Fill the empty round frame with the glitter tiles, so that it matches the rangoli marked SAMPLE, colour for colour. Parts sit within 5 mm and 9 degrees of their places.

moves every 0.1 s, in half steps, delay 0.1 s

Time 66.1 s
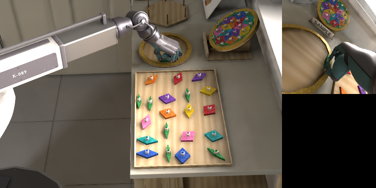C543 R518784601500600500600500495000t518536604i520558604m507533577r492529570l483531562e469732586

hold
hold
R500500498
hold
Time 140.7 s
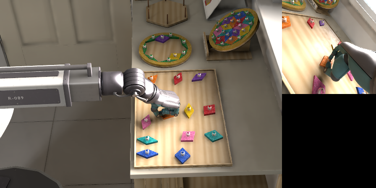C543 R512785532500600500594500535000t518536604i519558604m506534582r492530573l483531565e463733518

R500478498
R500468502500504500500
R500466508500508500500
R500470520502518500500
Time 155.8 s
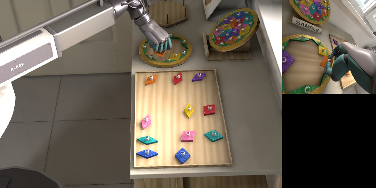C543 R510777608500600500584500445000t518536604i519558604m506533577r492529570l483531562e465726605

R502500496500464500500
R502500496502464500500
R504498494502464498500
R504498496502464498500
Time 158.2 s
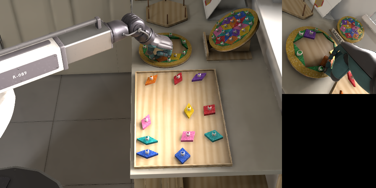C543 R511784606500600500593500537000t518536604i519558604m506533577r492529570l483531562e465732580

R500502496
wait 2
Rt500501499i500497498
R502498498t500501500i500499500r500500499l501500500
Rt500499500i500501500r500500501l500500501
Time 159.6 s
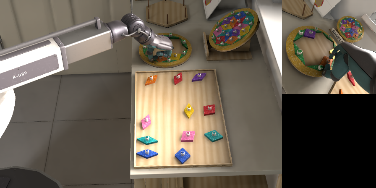C543 R510783606500600500593500537006t518529605i518566606m506534579r492530572l482531564e465731579

R513478478500506500500m500501503r499501503l500501502
R523488459500512500500i500499500m500501503r500501503l500501502
R533496439500514500500m500501503r500501502l500500502
R544498419500516500500m500501503
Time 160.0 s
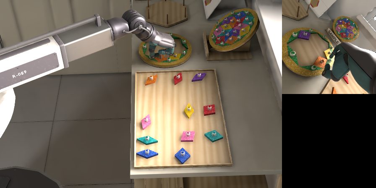C543 R513778601500600500594500533007t518529604i518567605m506535583r491531576l482532567e466727576

R552500407500516500500m500501503l500500503
R556500399500518500500l500500502
R556500399500518500500
R554500401498516500500
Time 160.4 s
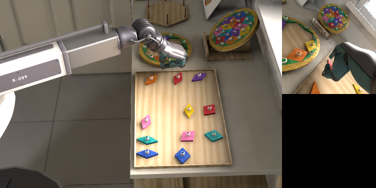C543 R523778583500600501598500522007t518529604i518566605m506536586r491531578l482532570e474727563

R554500401498516498500
R554500399498516498500
R554500399500516500500
R556500401500518500500
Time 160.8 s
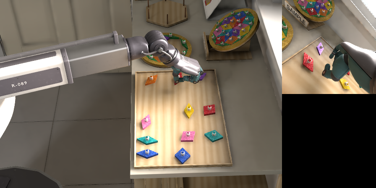C543 R534778562500600500600500510007t518529604i518566605m506536586r491531578l482532570e483727549

R554500403500518500500
R548506413498516500500
R538512427498516498500
R527514449498514498500
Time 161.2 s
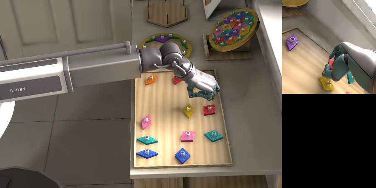C543 R545779542499600501600501498007t518529604i518566605m506536586r491531578l482532570e493728535

R515510470500510500500
R508504484
hold
R500500498
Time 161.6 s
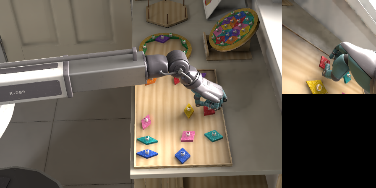C543 R549781534499600501600501490007t518529604i518566605m506536586r491531578l482532570e496729531

hold
R500502498t500502500i500498500
R500512500t500505499i500495499
R500520500
R500520500t500504500i501495499
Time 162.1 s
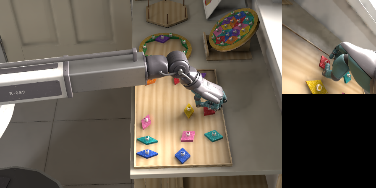C543 R549782534500600500600500490004t518531604i518564605m506536586r491531578l482532570e496730531

R500512498i501495499
R500506498
Rt500502500i499500500
Rt500500498i500499499l501500500
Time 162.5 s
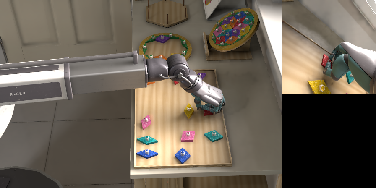C543 R549785535500600500600500491000t518534604i519559604m506536586r491531578l482532570e496733531

Rt500501498i500498499m500499496r500499496l501500497
Ri501496498m500498496l501499496
Rt500502499m500498496r500499496l501499496
R500496498i500497499m500498496r500499496l501499496
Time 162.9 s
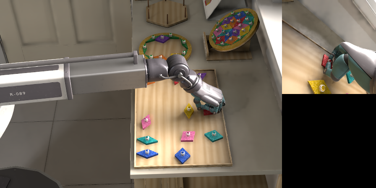C543 R549785535500600500600500491000t518534603i519558603m507535583r492531576l482532567e496733531

R500484498m500499496r500499496l501500497
R500472500m500499496r500499496
R496464506500494500500m500500497r500499496
R488466518500486500500
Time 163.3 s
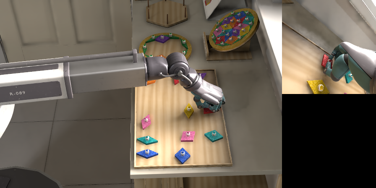C543 R549782535500600500600500490000t518535603i519558604m507534579r492530572l483531563e496731531

R477476537500478500500
R465486557500470500500
R454494579500466500500
R446498591500466500500
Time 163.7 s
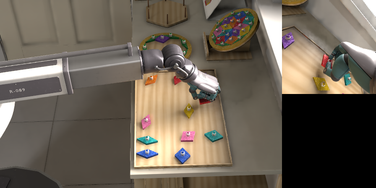C543 R544777542500600500600500506000t518535603i519558604m507534577r492529570l483531562e492726534

R442498597502466500500
R442498597502466500500
R442500597502466500500
R442500597500466502500
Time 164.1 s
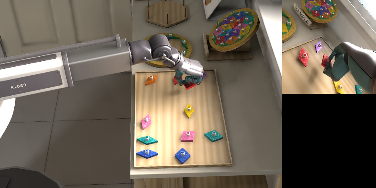C543 R533776563500600500595500530000t518535603i519558604m507534577r492529570l483531562e483726545

R442500599502466502500
R442500599502466502500
R442500597502466500500
R442500597502466500500
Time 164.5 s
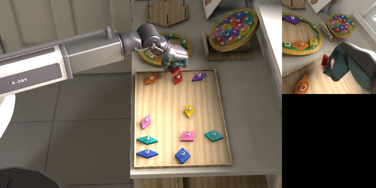C543 R520777584500600499585500552000t518535603i519558604m507534577r492529570l483531562e475726558

R442500599502466502500
R444500597500466502500
R450504585500466502500
R460508569502468502500
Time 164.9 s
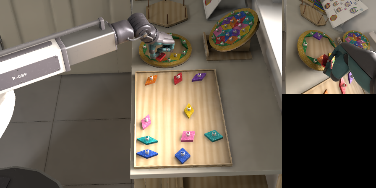C543 R508777605500600499570500572000t518535603i519558604m507534577r492529570l483531562e469726572

R471510549502474502500
R483508530502482500500
R492504512502490500500
hold
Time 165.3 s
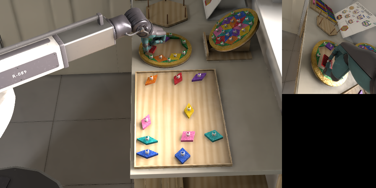C543 R502778616500600499555500583000t518535603i519558604m507534577r492529570l483531562e468728579

hold
R502500500
R504508500500498502500
R504518498500496502500
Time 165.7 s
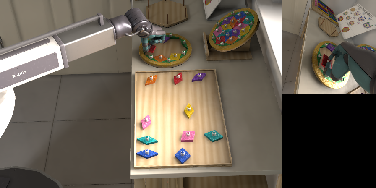C543 R502779617500600500554500584000t518535603i519558604m507534577r492529570l483531562e468728579

R502520496502496500500
R500518496
R500512498500500500500
R498510498
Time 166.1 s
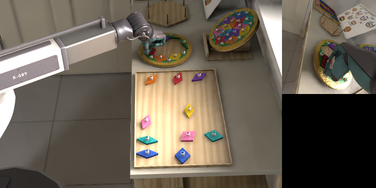C543 R502783617500600500552500586000t518535603i519558604m507534577r492529570l483531562e469731579

R496506496
R496504494
hold
hold
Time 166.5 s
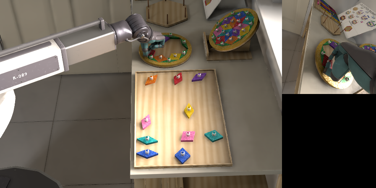C543 R501784616500600500552500585000t518535603i519558604m507534577r492529570l483531562e468732579

R500500498
hold
Rt500501500l501500500
Ri500499500r500500499l501500500
R500498498t500499500i500501500r500500501l500500501
Rr500500501l500500501
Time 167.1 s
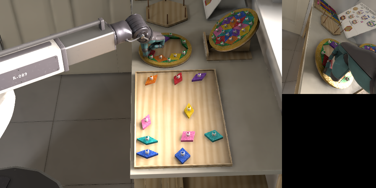C543 R501784616500600500552500585000t518535604i519558604m507534577r492529570l483531562e468733578

R502498498t500498500i500501500r499500500
Rt500498500i500501500r500500499
Rt500496500i499503500
Rt500495500i499507501m500501503r500501502l500501502
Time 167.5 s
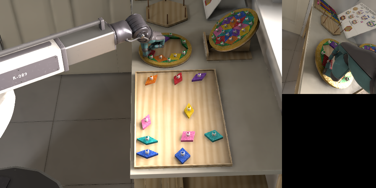C543 R501784616500600500552500586000t518533604i519560604m507534577r492529571l483531563e468732578

R500496498i499506501m500501505r500501503
R500484498t500499500m500502507l500500502
R502472496m500501505r500501503l500501502
R504468488500506500500m500501503r500501504l500501506
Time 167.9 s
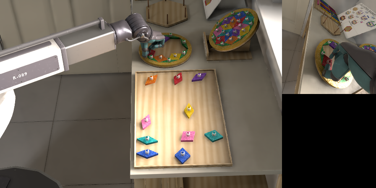C543 R501783616500600500552500586007t518528604i518566605m507535582r492530574l482531564e468731578

R507474476500512500500m499501503
R511486456500520500500
R516496436500526500500
R524500413500528500500
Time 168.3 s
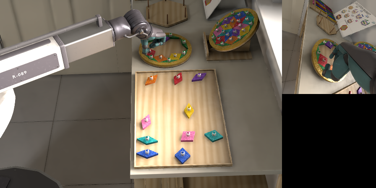C543 R502778611500600500559500581007t518529604i518566605m506536586r492531578l482532570e467727575

R528500399500530500500
R527500391500530500500
R527500391500530500500
R529500391498530500500
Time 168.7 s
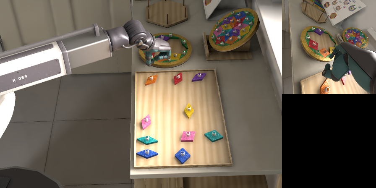C543 R507778592500600501575500567007t518529604i518566605m506536586r492531578l482532570e466727561

R527500391498530500500
R527500391498530500500
R529500391498530500500
R529500391500530500500
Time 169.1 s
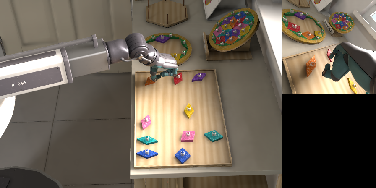C543 R512778569500600501587500549007t518529604i518566605m506536586r492531578l482532570e466727545

R529500391500530500500
R527500391498530500500
R529500391498530500500
R529500391498530500500
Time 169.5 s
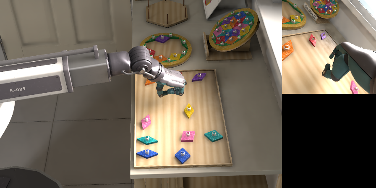C543 R518778547499600501596500529007t518529604i518566605m506536586r492531578l482532570e468727531

R529500391498530500500
R527500391498530500500
R527502393498530498500
R524508407498530498500
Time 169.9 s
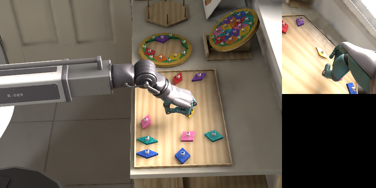C543 R523778524499600501600501507007t518529604i518566605m506536586r492531578l482532570e472727517

R520512423498528500500
R515512446498524500500
R511510466500516500500
R506506484500508500500
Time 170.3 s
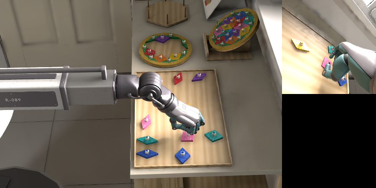C543 R527780508500600501599500487007t518529604i518566605m506536586r492531578l482532570e475729509

R502502494
hold
hold
R500512500t500502500i500498500
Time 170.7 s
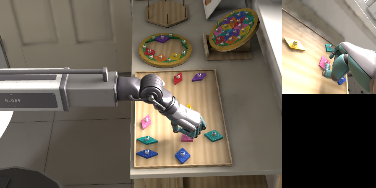C543 R528781506500600501599500484007t518529604i518566605m506536586r492531578l482532570e475730508

R500522498t500505500i501495499
R500522498
R500514498i501495499
Ri500495499
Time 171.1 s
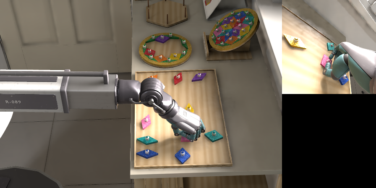C543 R528784506500600500599500484001t518533604i519562604m506536586r492531578l482532570e475732508

Rt500501500
Rt500502500i501496499
Rt500499499i500499499
Rt500501499i500498499m501499497r500499497l501500498
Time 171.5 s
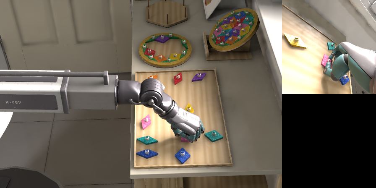C543 R528785506500600500599500484000t518534604i519559604m506536586r492531578l482532570e475733508

Rm501498496r500499496l501499497
Rt500503499i500497499m500498496r500499496l501499496
R500486498m500498496r500499496l501499496
R500472500m500499496r500499496
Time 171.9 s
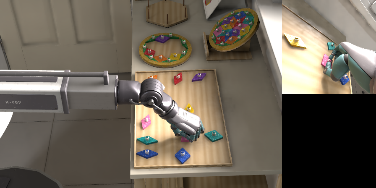C543 R528784506500600500599500484000t518535604i519558604m506534583r492530575l483531566e475733508

R498466508m500499496r500499496l501500498
R496468520500498500500r500499496
R493476540500494500500
R487486560500492500500m500500498
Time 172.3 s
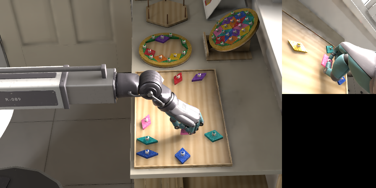C543 R527778509500600500599500485000t518535604i519558604m507533579r492529571l483531563e475728509

R482492582500492500500
R480498599500492500500
R479500607500492500500
R479500609502492502500
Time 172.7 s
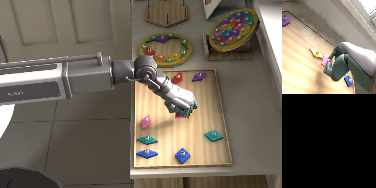C543 R524777527500600499600500491000t518535604i519558604m507533577r492529571l483531563e471726522

R477500607502490502500
R477500607502490500500
R479500605500492500500
R479500607502492500500
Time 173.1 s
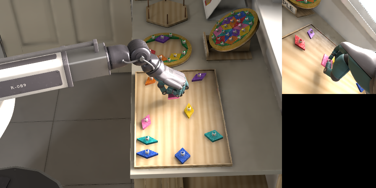C543 R519777550500600500600500497000t518535604i519558604m507533577r492529571l483531563e467726540

R479498607502490500500
R477498607502490500500
R479500607502492502500
R479500607502492502500
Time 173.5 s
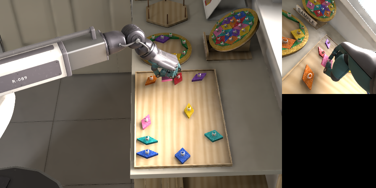C543 R514776573500600499600500503000t518535604i519558604m507533577r492529571l483531563e464726557

R479500607502492500500
R477498607500490500500
R479500605500490500500
R479498607502492500500
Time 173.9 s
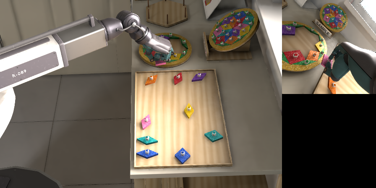C543 R509776596500600499600500509000t518535604i519558604m507533577r492529571l483531563e461726575

R479500607502492500500
R479500603502490500500
R480504593502490500500
R484506578502492502500
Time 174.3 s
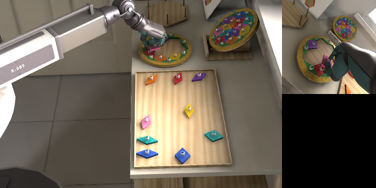C543 R505777618500600499599500516000t518535604i519558604m507533577r492529571l483531563e458726594

R489508554502494502500
R493508532502496500500
R496504514
hold
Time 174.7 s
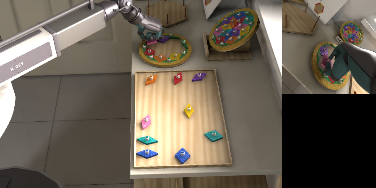C543 R503778629500600500598500519000t518535604i519558604m507533577r492529571l483531563e457727604

hold
hold
R502510496500498500500
R502520496
R502522496
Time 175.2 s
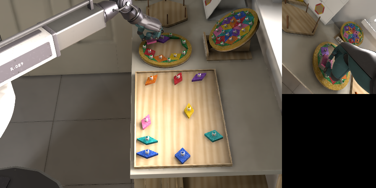C543 R503779629500600500598500520000t518535604i519558604m507533577r492529571l483531563e457728604

R500516498
R500512498i501496498
R498510500
R498506500
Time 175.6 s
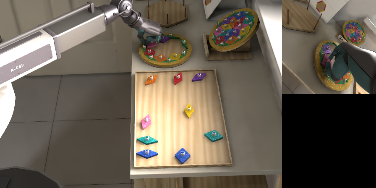C543 R503783629500600500598500520000t518535604i519558604m507533577r492529571l483531563e457732604

R498504500
hold
hold
hold
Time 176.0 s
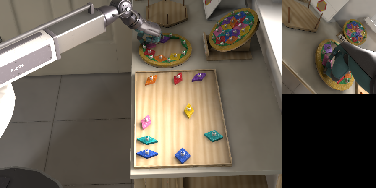C543 R502784630500600500598500520000t518535604i519558604m507533577r492529571l483531563e456733604

Rt500501500i500498499r500500499l500501500
R500498498t500500499i500501500r500499500l501500500
Rt500499500r500500501l500500501
Rr500501500l500499500
R502498498t500498500i500501500r500500499
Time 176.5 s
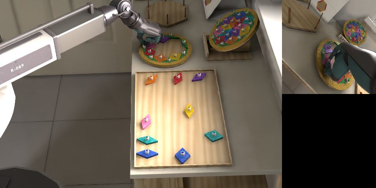C543 R502784630500600500598500520000t518535604i519560604m507533577r492529571l483531563e456732604

Rt500498500r500500499
Rt500494501i499505501m500500501l500500501
Rt500494500i499506501m500501503r499501503l500501504
Rt500497500r499502505
